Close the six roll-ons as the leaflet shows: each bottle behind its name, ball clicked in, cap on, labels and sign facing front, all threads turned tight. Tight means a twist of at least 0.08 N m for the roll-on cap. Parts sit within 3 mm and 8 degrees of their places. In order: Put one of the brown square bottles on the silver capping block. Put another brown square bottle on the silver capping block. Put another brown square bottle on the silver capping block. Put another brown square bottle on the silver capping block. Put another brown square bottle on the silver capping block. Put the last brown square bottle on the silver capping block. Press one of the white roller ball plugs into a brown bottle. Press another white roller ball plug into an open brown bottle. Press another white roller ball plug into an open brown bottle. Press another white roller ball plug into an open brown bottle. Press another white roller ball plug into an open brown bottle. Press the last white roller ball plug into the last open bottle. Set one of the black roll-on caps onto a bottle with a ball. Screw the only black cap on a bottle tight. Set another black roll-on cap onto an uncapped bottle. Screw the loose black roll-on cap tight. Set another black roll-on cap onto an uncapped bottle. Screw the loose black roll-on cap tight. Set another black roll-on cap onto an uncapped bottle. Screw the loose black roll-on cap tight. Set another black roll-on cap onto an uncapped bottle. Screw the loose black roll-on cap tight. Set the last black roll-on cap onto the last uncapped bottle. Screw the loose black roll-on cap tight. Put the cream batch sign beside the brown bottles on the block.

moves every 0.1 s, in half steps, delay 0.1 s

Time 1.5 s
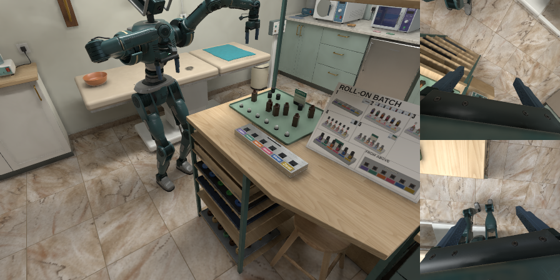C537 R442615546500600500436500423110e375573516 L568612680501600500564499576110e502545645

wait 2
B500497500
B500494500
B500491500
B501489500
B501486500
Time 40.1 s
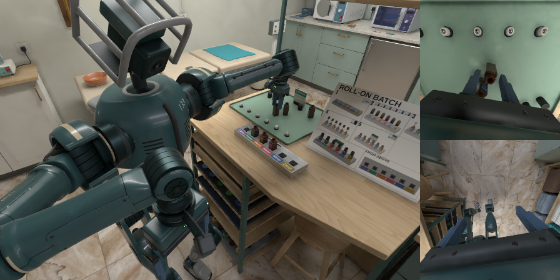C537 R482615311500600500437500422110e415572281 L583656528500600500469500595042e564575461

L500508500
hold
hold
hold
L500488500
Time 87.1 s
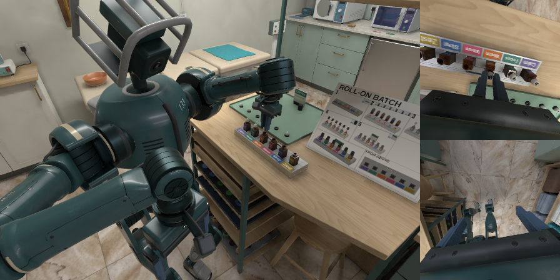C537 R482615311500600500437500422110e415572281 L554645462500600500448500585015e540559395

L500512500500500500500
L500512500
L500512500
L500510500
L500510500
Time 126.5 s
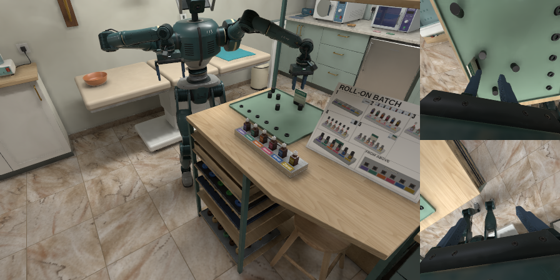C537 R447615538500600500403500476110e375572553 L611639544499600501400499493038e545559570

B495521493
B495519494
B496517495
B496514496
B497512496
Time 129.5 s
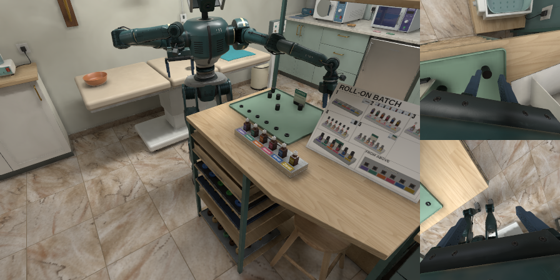C537 R458615546500600500402500479110e386572564 L643656518505597476519476405038e582588576

L488528496
L495538497
L499534498
L500524500
L500512500
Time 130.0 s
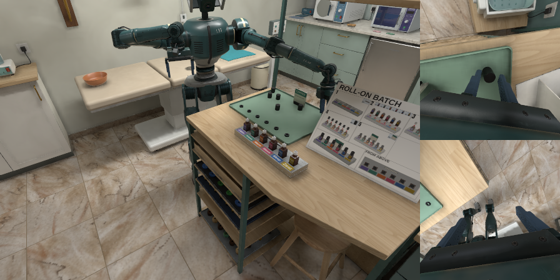C537 R458615546500600500402500479110e386572564 L641663517505597476519476405038e582592576

L500508500
hold
hold
hold
L500500500500500500462
hold
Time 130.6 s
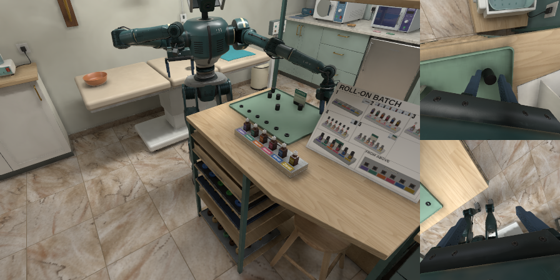C537 R458615546500600500402500479110e386572564 L641665517505597476519476405038e582593576

hold
hold
L499502498
L501496497
L500478500501494502500
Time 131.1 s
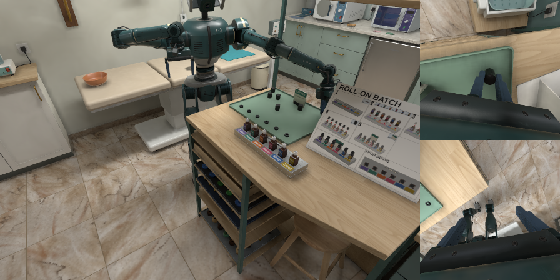C537 R458615546500600500402500479110e386572564 L641664517505597476519476405024e582593576

L499446503508478506500
L494420508516460509500
L490402520523444513500
L484396533528436514500
L476414542522440509500
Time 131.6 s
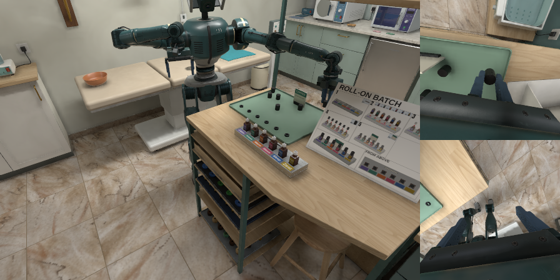C537 R458615546500600500402500479110e386572564 L640646520503599490550490414024e583587577

L472436548513446506500
L468452549508450504500e430442479
L467468551505444503500e430448486
L469484551503440501500e432464487
L477498537502448499500
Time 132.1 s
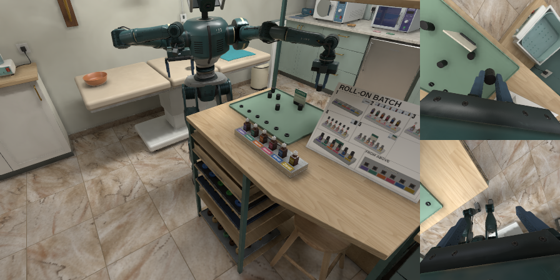C537 R458615546500600500402500479110e386572564 L632632532500600500587500450024e571573573

L486506520500462500500
L496508506500482500500
L501504502
hold
L500500500500500500500
L500500500
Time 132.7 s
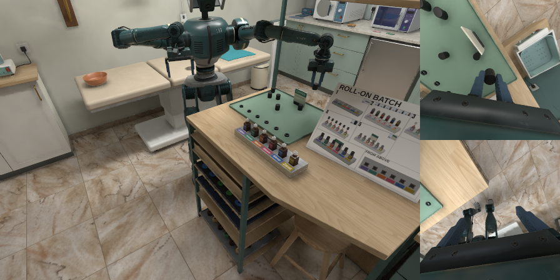C537 R458615546500600500402500479110e386572564 L630633536500600500596500471024e564571572

hold
B500499500
B501496500
B503493500
B504491500
B505488500
B506485500
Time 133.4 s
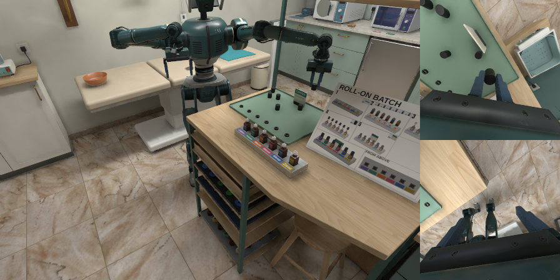C537 R455615544500600500402500479110e384572562 L627633535500600500596500471024e561571570

B507483500
B508481499
B509478499
B509475500
B510473500
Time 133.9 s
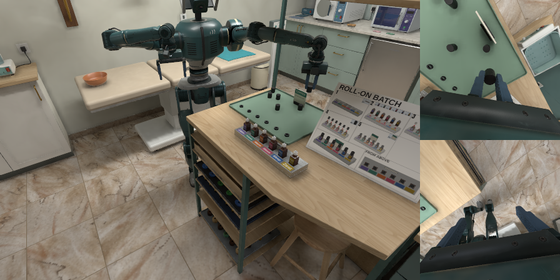C537 R447615539500600500402500479110e375572557 L619633529500600500596500471024e553571564

B511472500
B512470500
B513468500
B514467499
B514465499
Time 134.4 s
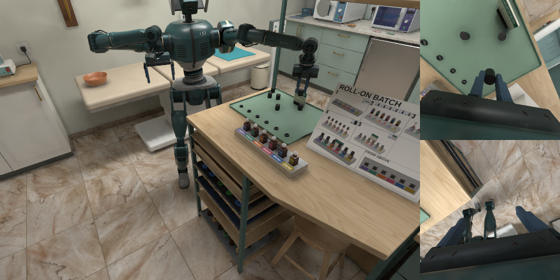C537 R433615530500600500402500479110e362572548 L605633520500600500596500471024e539571555

B514463499
B515462500
B515461500
B516461500
B516461499
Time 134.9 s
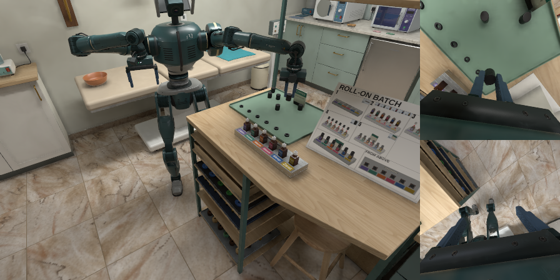C537 R415615518500600500402500479110e344572536 L587633508500600500596500471024e521571544

B516460499
B516459500
B516459500
B516459499
B516460499
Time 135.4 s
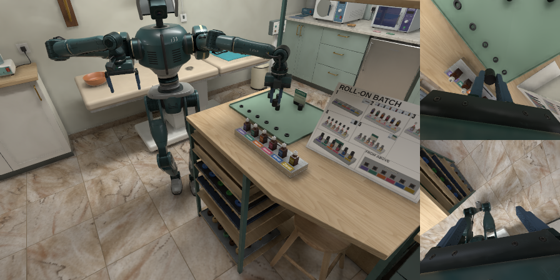C537 R395615505500600500402500479110e324572524 L567633495500600500596500471024e502571531

B516460500
B516460500
B515461500
B515463499
B515463499
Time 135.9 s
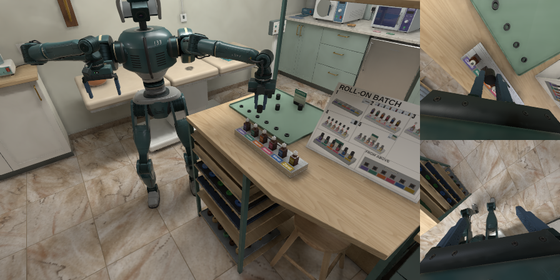C537 R376615493500600500402500480110e305572511 L548633482500600500596500471024e482571518

B514464500
B513466500
B513468500
B512470499
B512471499
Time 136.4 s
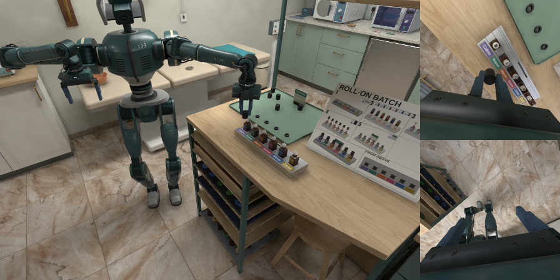C537 R359615482500600500402500480110e288572501 L531632471501600500596499471024e466571507

B510473500
B509476500
B509478500
B508480500
B507482500
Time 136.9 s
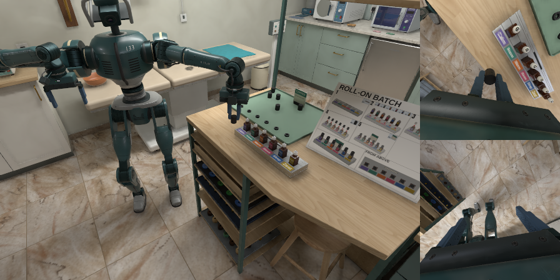C537 R347615474500600500402500480110e275572493 L518633463500600500596500470024e453571499

B506485499
B505488500
B504490500
B503493500
B502496500
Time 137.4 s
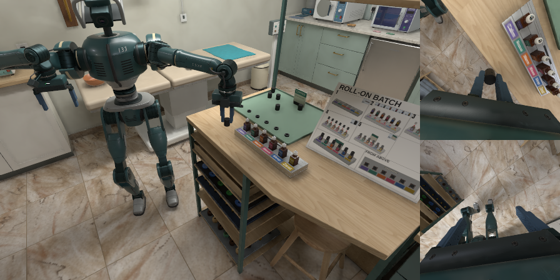C537 R340615469500600500402500480110e268572488 L511633458500600500596500470024e446571494

hold
B505499502
B514499507
B525499512
B535499517
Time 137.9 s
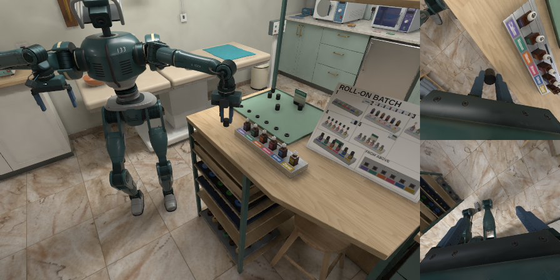C537 R340615467500600500402500479110e268572484 L512632457500600500596499471024e446571492

B543499521
B551499525
B559499529
B563499531
B566499533
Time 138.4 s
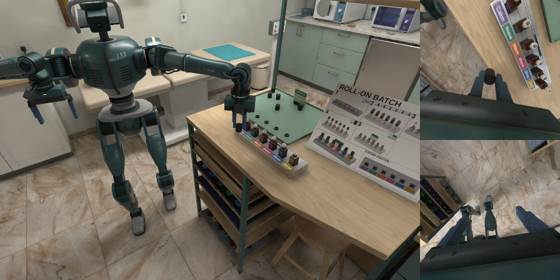C537 R353615440500600500404500471110e280572452 L525632445500600500598499479024e457571475

B568499534
B569499535
B568499534
B566499533
B562499531
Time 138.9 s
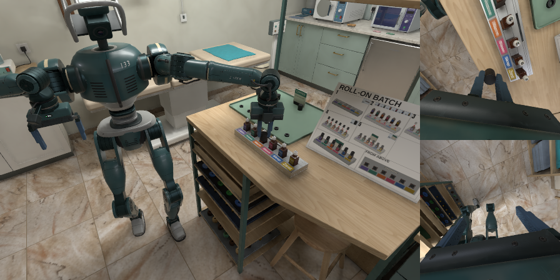C537 R377615403500600500409500459110e303572406 L547633429500600500600500492024e475571451

B557499528
B549499524
B541499521
B533499517
B523500512
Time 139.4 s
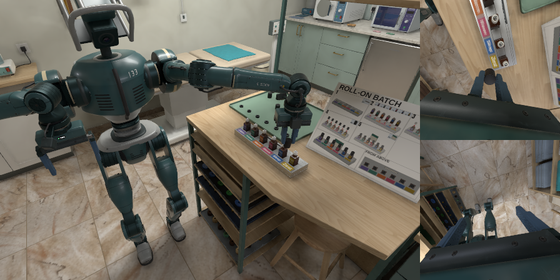C537 R399615377500600500413500450110e326572372 L566633420500600500600500502024e492571434

B513500506
hold
hold
hold
hold
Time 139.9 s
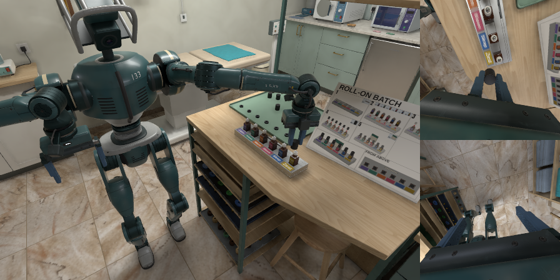C537 R404615371500600500414500448110e331572365 L570633418500600500600500504024e496571430

hold
L506500506500476500500
L513502515500450500500
L525510523500424500500
L532518527500406500500
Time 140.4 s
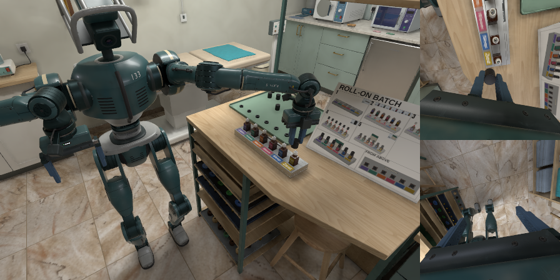C537 R404615371500600500414500448110e331572365 L572633419501600500598499521024e498572431

L529526524500398500500
L518528515498402501500
L509524508500418500500
L503518503500438500500
L500510500500468500500
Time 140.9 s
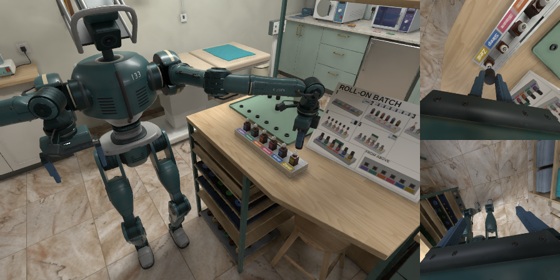C537 R404615371500600500414500448110e331572365 L577639424500600500549500587024e503578433

L500506500
L500504500500498500500
hold
hold
hold
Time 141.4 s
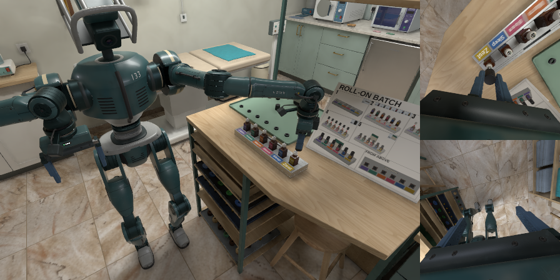C537 R404615371500600500414500448110e331572365 L578641424500600500535500594024e503580433

L496502499
L491506499
L491510499
L495512497
L497520499
L500526500
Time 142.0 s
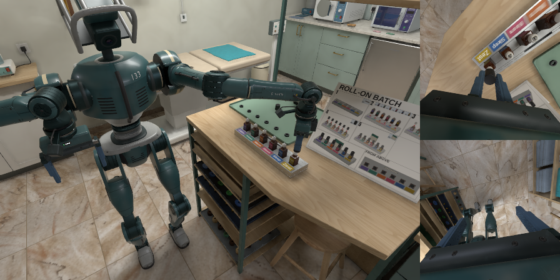C537 R404615371500600500414500448110e331572365 L576642424500600500535500594024e502580432

L500524500
L500518500
L500516500
L500520500
hold
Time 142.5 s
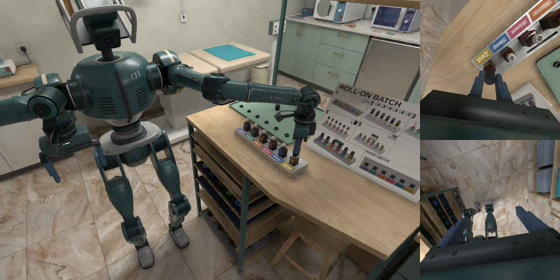C537 R404615371500600500414500448110e331572365 L576646424500600500536500593024e502582432

L500520500502508499500
L500520500502548499500e502498499
L500518500501594502500
L500514500501616502500
L500514500501620502500
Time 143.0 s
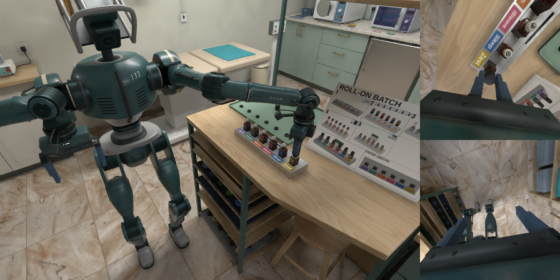C537 R404615371500600500414500448110e331572365 L576647424501600500565499576024e502581432

L500514500501622502500
L500514500501620502500
L500514500501620502500
L500514500503622501500
L500514500503622501500e504490505
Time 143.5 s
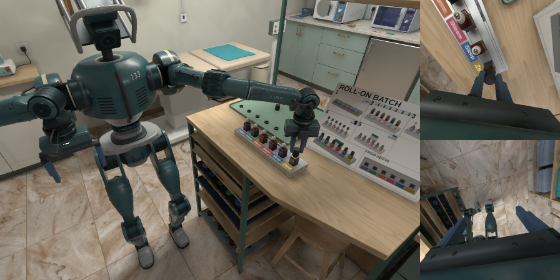C537 R404615371500600500414500448110e331572365 L576647424501600499597499477024e503579432

L500514500501622502500
L501514502501622502500
L499514503501622502500
L498514501500620500500
L498514501500620500500
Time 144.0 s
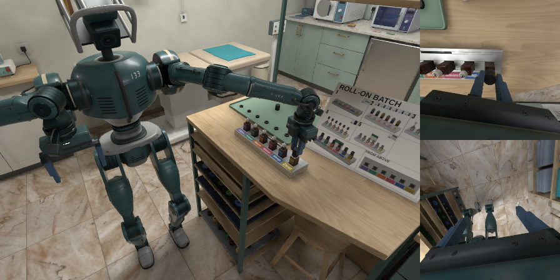C537 R404615371500600500414500448110e331572365 L576647424500600500523500403024e504576434

L500514500503622501500
L501514502503624501500
L501514502501620502500e508486512
L501514502501620502500
L501514502501622502500
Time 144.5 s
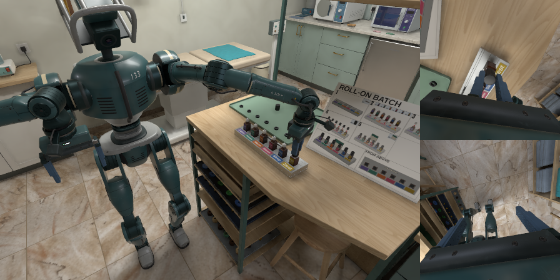C537 R404615371500600500414500448110e331572365 L576647424501600500424501435024e505573436

L499514503501624502500
L499514503499624503500e501498504
L501514502499620503500
L501514502501620502500e503504501
L500514500501620502500e500504500
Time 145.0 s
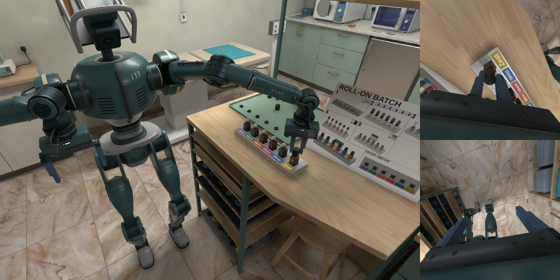C537 R404615371500600500414500448110e331572365 L576647424501600500408500539024e506570438

L500514500501620502500
L500514500499612503500
L501514502499574503500
hold
hold
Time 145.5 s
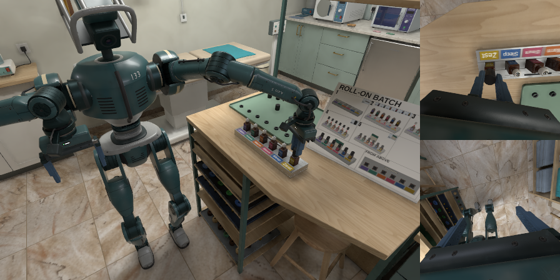C537 R404615371500600500414500448110e331572365 L576647424501600500475500597024e507568439

hold
L502502499500500500500
hold
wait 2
L500500500
hold
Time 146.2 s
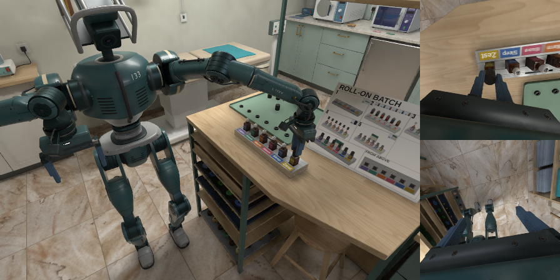C537 R404615371500600500414500448110e331572365 L576647424501600500481500598024e507568439

hold
hold
L500508500500452500510
L498514501500404500508
L499510503500384500500
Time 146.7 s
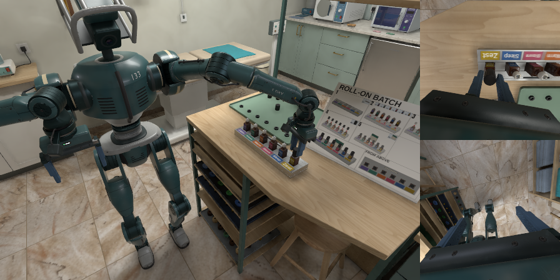C537 R404615371500600500414500448110e331572365 L576648424500600500458500591033e506569439

L500502500500382500500
L500500500500382500500
L500500500499382498500
L500500500499382498500
L500500500500382500500
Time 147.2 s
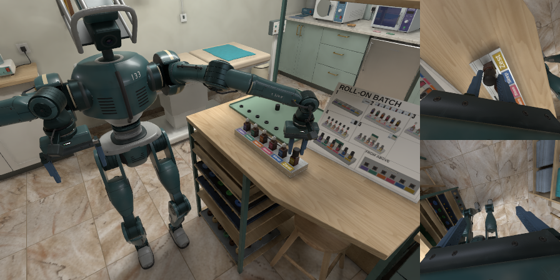C537 R404615371500600500414500448110e331572365 L576649424501600500400501506032e504573435

L502500499500380500500
L502500499500380500500
L500500500500382500500
L500500500500380500500
L500500500502380499500
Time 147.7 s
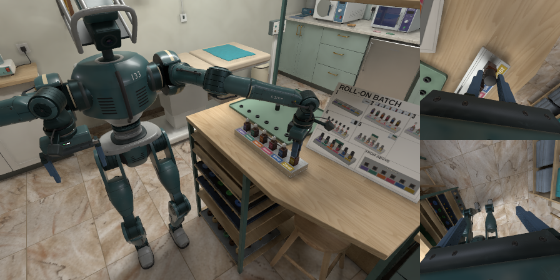C537 R404615371500600500414500448110e331572365 L576649424500600500449500414032e503577433

L500502500502382499500e497508497
L500500500499380498500
L501498502499382498500
L500500500500382500500
L499502498500380500500
